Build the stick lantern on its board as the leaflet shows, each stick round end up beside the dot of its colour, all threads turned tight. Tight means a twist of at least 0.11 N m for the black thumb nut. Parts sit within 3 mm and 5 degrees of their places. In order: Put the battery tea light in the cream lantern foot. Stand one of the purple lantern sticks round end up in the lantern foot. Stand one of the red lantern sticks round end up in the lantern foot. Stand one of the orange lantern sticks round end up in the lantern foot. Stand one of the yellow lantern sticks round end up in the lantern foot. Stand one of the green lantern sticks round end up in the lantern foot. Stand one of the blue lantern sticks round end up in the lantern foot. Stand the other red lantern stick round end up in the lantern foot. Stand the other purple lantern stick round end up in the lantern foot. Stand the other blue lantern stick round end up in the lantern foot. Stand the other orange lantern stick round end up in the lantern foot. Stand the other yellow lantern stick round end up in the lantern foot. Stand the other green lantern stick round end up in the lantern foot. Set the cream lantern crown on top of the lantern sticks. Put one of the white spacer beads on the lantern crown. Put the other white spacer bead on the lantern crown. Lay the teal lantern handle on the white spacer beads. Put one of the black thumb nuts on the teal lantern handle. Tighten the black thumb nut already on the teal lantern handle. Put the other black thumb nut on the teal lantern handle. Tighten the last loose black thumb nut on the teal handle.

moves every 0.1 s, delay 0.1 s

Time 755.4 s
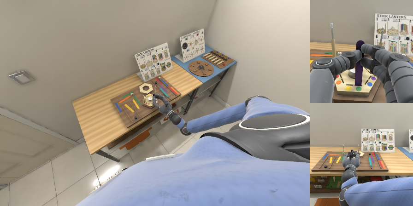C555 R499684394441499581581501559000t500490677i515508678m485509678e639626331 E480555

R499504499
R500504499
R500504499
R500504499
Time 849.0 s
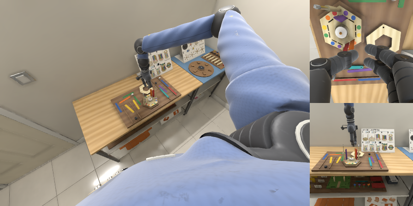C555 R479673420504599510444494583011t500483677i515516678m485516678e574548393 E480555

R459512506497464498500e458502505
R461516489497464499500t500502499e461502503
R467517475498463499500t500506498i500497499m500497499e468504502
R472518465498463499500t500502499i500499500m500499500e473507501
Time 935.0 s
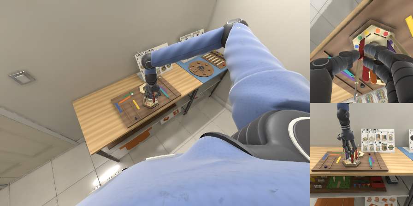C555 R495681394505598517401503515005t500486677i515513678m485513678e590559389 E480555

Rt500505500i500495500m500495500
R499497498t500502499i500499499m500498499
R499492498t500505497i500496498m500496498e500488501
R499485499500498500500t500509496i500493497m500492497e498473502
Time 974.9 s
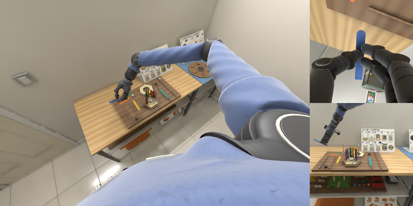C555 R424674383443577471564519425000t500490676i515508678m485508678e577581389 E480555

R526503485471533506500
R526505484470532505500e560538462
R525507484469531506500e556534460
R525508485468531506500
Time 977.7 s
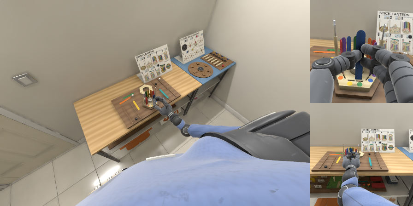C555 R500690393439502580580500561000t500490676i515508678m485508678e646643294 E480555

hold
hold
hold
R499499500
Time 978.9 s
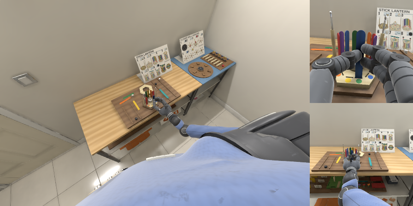C555 R499695394440502580580500560000t500490676i515508678m485508678e644646294 E480555

R499504499
R499504499
R500504499
R500503499
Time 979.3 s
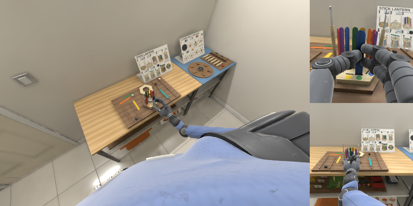C555 R499697394440502580580500560000t500490677i515508678m485508678e643647293 E480555

R499501499
R499500499
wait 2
Rt500507497i500495498m500495498
Rt500502498i500500499m500500499
Rt500495500i500506500m500506500
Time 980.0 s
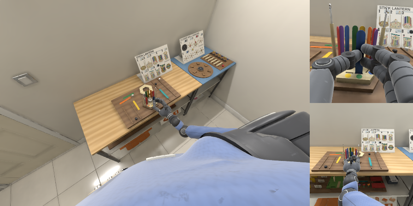C555 R499698394440502580580500560000t500490676i515508678m485508678e643648293 E480555

Rt500492500i500508500m500508500
Rt500492501i500508501m500508501
hold
hold
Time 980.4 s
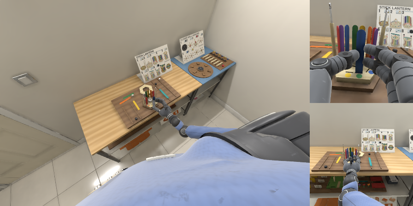C555 R499698394440502580580500560009t500483676i515515678m485515678e643648293 E480555

hold
R500496498
R502490495
R504486493501496499500
R505485494502486495500
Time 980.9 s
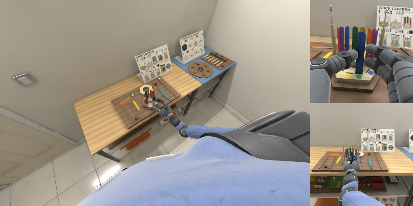C555 R500697393440502580580500560013t500482677i515517678m485517678e644647292 E480555

R505485496502477491500
R505486498504472487500
R504487499506470484500
R503487499507470483500
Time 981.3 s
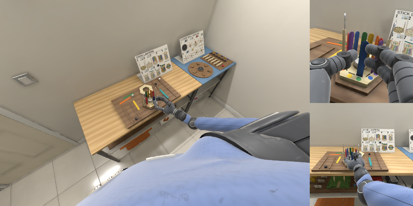C555 R501691391421508560559488580013t500481677i515517678m485517678e656627304 E480555

R503487498508471483500
R502487499509473483500
R501488500509475483500
R500488500509477482500
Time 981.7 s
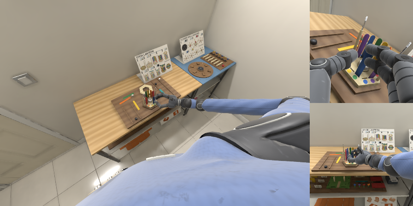C555 R501687390407525527518468593013t500481677i515517678m485517678e661606317 E480555

R499488500510478482500
R499488501511478482500
R497488501511479481500
R496488502512480480500
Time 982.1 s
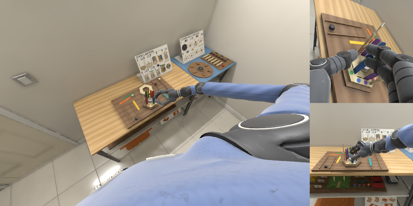C555 R502683390411546503479454586013t500481677i515517678m485517678e659597328 E480555

R495488502512480480500
R493489502513480479500
R492490503514480477500
R491490504514481476500e458493547
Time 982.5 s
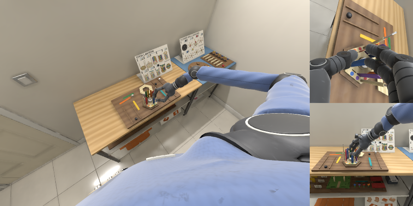C555 R500680390429570492443451566013t500481677i515517678m485517678e651594341 E480555

R490491504515481474500
R489492504516482473500
R489494504514485475500
R491495503512488479500
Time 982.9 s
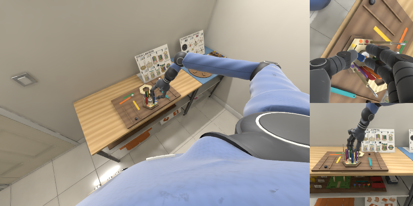C555 R498677392461592495414465537013t500481677i515517678m485517678e632591360 E480555

R491496502511489480500e448492535
R492502502509491483500e451485532
R493512502507494487500e463485524
R497518501504497492500e477490514
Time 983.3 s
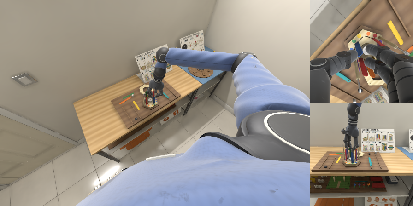C555 R495678394487599505403486519013t500481677i515517678m485517678e612587375 E480555

R499516499e489492507
R499509499e497495503
R499502499
hold
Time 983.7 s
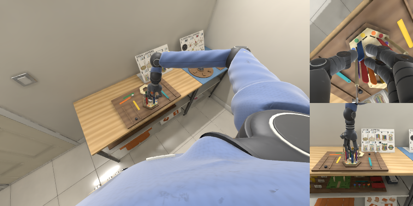C555 R495685395494599508402492516013t500481677i515517678m485517678e606583379 E480555

hold
hold
R500499499e502496500
R501499499t500505500i500496500m500496500e502492501
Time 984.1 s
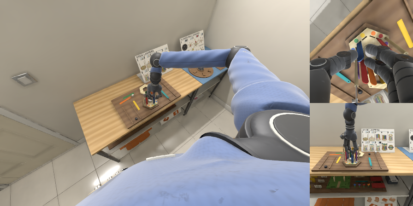C555 R495685395493599508402492516013t500481677i515517678m485517678e605583379 E480555

Ri500495500m500495500
Rt500505500i500495500m500495500
Rt500505500i500495500m500494500
Rt500505500i500495500m500495500
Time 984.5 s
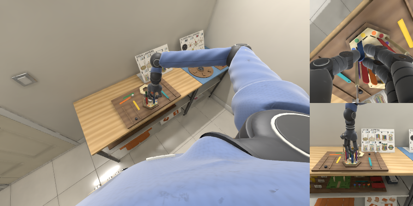C555 R495685395494599508402492516004t500487677i515513678m485513678e605581380 E480555

Rt500505500i500495500m500495500
R499497498t500503499i500497499m500497499
R499492498t500507497i500494498m500494498e502489502
R500485499500498500500t500511495i500492496m500491496e500476505
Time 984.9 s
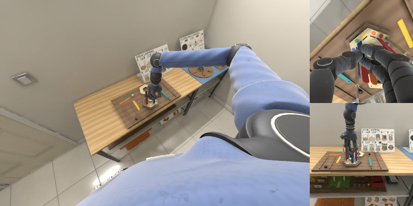C555 R495684394493599508402492516000t500491676i515508678m485508678e605581380 E480555

R500480500500489499500i500492497m500491496e501465507
R499478501500479499500i500493497m500491496e498456508
R499483504499471499500e498462506
R499488507499467499500e501478502
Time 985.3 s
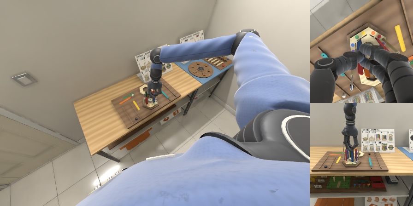C555 R495676395493599507400493493000t500494675i515505677m485507678e605566383 E480555

R500494509499464500500e504491499
R501497511500461500500e503494499
R503500509500464500500e503496499
R504502506500470501500
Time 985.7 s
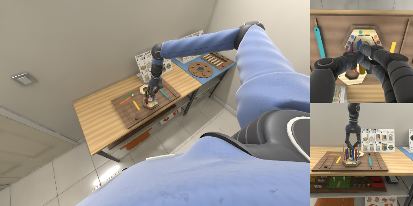C555 R495675400491600502419494442000t500494675i515505677m485507678e605559383 E480555

R506504502500479501500
R507506500501490500500
R505505499501496500500
R502502499
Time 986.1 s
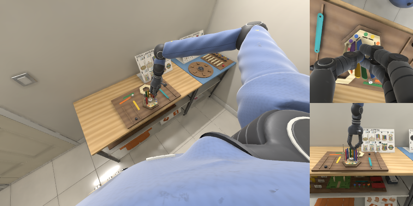C555 R498678401490600500437494423000t500494675i515505677m485507678e607559382 E480555

hold
hold
R500498499500500500500
R502499499500498501500
R504501500499496501500
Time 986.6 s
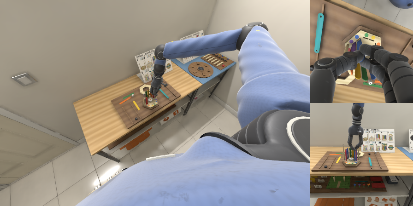C555 R499678401490599500438494422000t500494675i515505677m485507678e608560382 E480555

R503503499
R500504499500499501500
R498504499
R499504498
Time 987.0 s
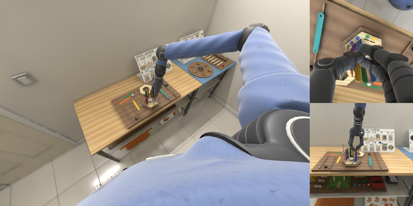C555 R500680402488599499441492420000t500494675i515505677m485507678e609560381 E480555

R499504498
R500504499
R500504499
R500505499
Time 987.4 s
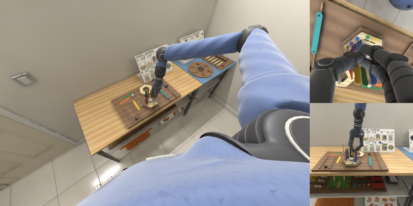C555 R500682402488599499441492420000t500494675i515505677m485507678e609562381 E480555

R499504499
R499504499
R499503498
hold
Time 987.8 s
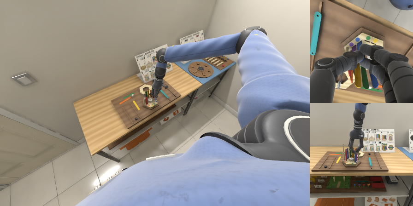C555 R500685402488599499441492420000t500494675i515505677m485507678e609563381 E480555

hold
hold
Rt500504498i500497499m500495498
Rt500499500i500499500m500499500
Rt500498500i500502500m500502500
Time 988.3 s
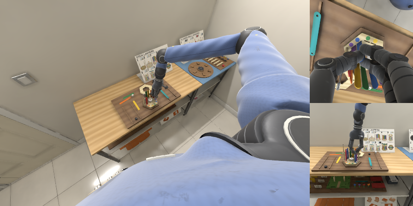C555 R500685402488599499441492420000t500494676i515505677m485507678e609564381 E480555

Rt500497500i500503500m500503500
Rt500497500i500504500m500504500
Rt500492500i500508500m500508500
Rt500492500
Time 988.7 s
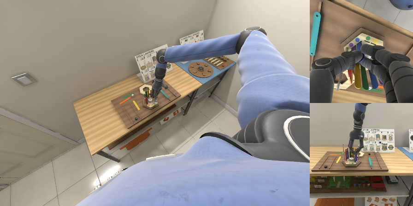C555 R500685402488599499441492420000t500490676i515509677m485510678e609564381 E480555

Rt500494501i500506501m500505500
hold
hold
R500494499
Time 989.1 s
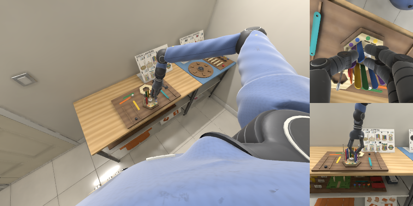C555 R500685401488599499441492420010t500483677i515515678m485516678e609564381 E480555

R500487499i500501500
R497474499500502499500e501487501
R494458499499506499500e497479503
R483453500499513499500e490479506
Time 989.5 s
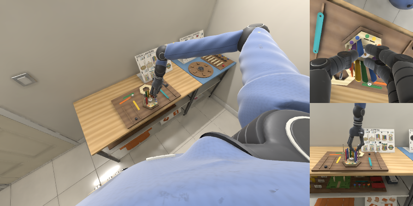C555 R499677402489599499439492421011t500483677i515516678m485516678e609561381 E480555

R468460501498522498500e472482513
R455475502497528497500e453479520
R447491503497530497500e443487521
R445504503497530497500t500502499i500499500m500499500e440493519
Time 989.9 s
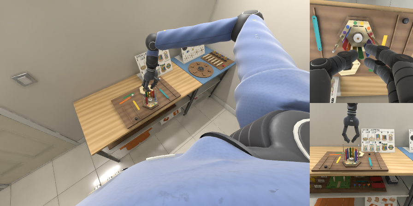C555 R484663403491600499415492447011t500483677i515516678m485516678e598551387 E480555

R447512503498530497500t500506498i500496499m500497499
R449516502499531497500t500502500i500499500m500499500
R450519502500531498500t500505499i500496499m500496499e444513508
R451522502500530498500t500498501i500501501m500500501e445514505
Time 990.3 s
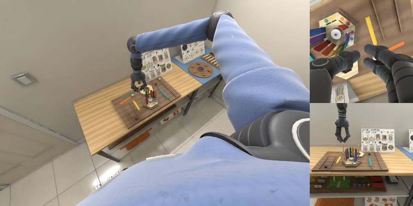C555 R462670404495600499400495492005t500486676i515514678m485515677e572553393 E480555

R451522502500530498500e446521502
R451525502500531498500e446526499
R453527502501531498500e447526496
R456531502501530498500t500499500e446518494
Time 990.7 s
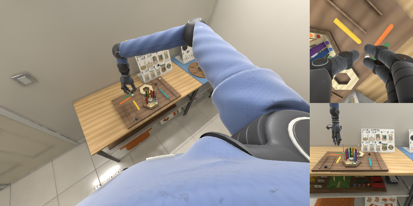C555 R440681406498600498407499538007t500485676i515515678m485514678e547560395 E480555

R458534502502530498500e447519491
R464536502502527499500e456529489
R473539501501520500500e465531489
R484536501501512500500e476528490
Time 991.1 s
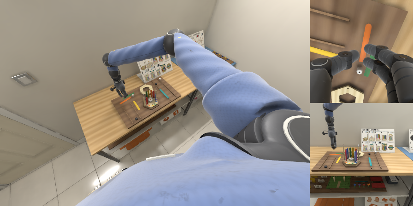C555 R424697407501600499431502572008t500484676i515515678m485514678e524570391 E480555

R493528500502505500500
R499517499
R500506499501500501500
hold
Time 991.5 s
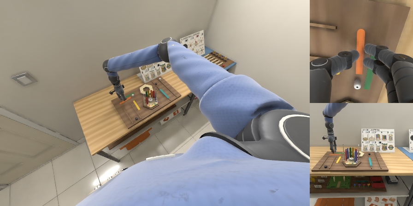C555 R421707408501600499437501577008t500484676i515515678m485514678e517578388 E480555

hold
hold
R500500498
R500501498
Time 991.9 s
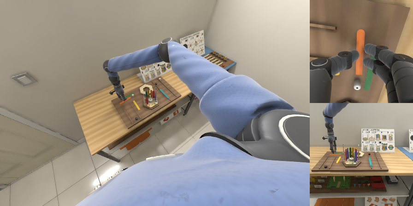C555 R421707408501600500437501577008t500484676i515515678m485514678e517578388 E480555

R500502498
R500503498
R500504498
R500505499
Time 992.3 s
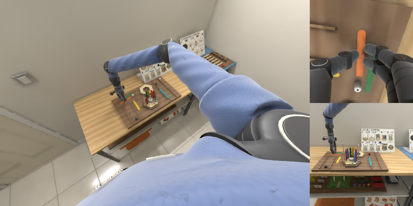C555 R421709407501600499437501577008t500484676i515515678m485514678e517579388 E480555

R499504499
R499504499
R499504499
R500505499
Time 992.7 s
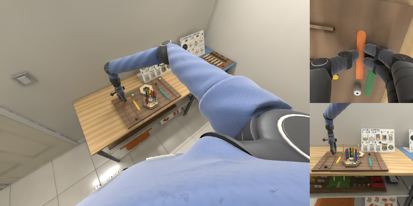C555 R421712407501600499437501577008t500484676i515515678m485514678e517581387 E480555

R500504499
R500498499
R500498498
hold
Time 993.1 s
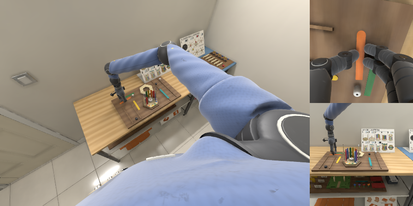C555 R421712408501600500437501577008t500484676i515515678m485514678e517582387 E480555

hold
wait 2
Rt500504500i500495500m500495500
Ri500494500
R500499499t500505500m500494499
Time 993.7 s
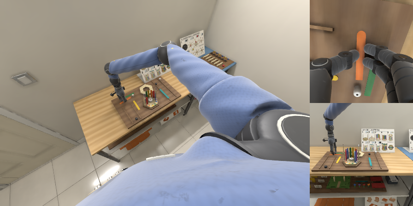C555 R421712407501600500437501577004t500486676i515513679m485512678e517582387 E480555

Rt500505500i500495499m500495499
R500498499t500501500i500498500m500499500
R500495499t500503499i500496499m500497499
R499492499t500506497i500494498m500495498
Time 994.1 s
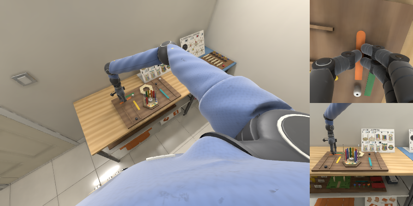C555 R421712407501600500437501577000t500489677i515508678m485508678e517582387 E480555

R499487498t500508496i500493497m500493497
R500484498
R500489499
R500496499t500508497
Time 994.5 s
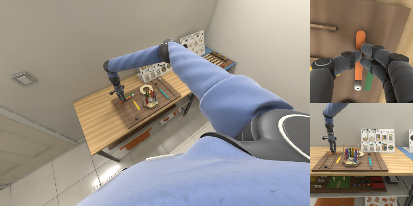C555 R421707407501600500437501577000t500489676i515508678m485508678e518579388 E480555

hold
hold
R500489499
R501479498499501502500e509489504
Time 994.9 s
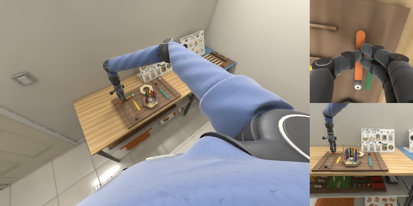C555 R421707407501600499437501577000t500489677i515508678m485508678e518579388 E480555

R504469496497502509500e532482511
R509463492494502515500e557486513
R513464489493503518500
R515473486492504520500
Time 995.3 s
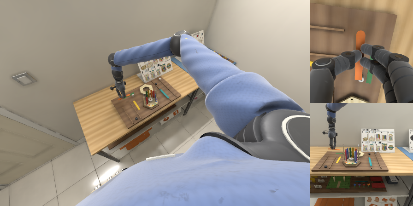C555 R423692405485599495439495579000t500489677i515508678m485508678e533572392 E480555

R516480483492505520500
R518482482492506520500
R520486479493508521500e580525485
R522490476493509521500
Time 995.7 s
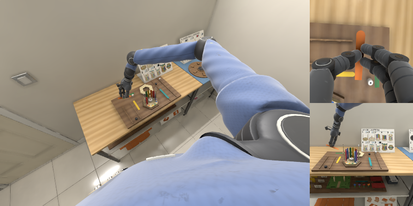C555 R430684398457590488449487585000t500489677i515508678m485508678e566578391 E480555

R524493474493510521500
R526497472494512522500
R527500471495514523500
R527502472496514522500e570532454
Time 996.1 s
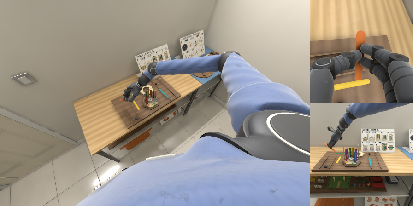C555 R440681388431572491469481593000t500489677i515508678m485508678e599591380 E480555

R525503474496514519500
R524504475497515518500
R525505476498516518500
R527504478498516517500
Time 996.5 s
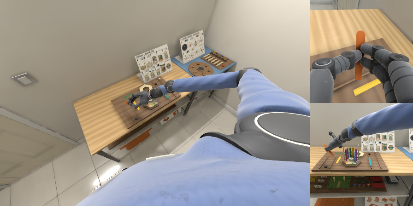C555 R450682378414551505495481598000t500489677i515508678m485508678e624603361 E480555

R528504479498517516500
R529504482499518515500e530520458
R532505488500519515500e525520460
R533505491501520514500e520523460
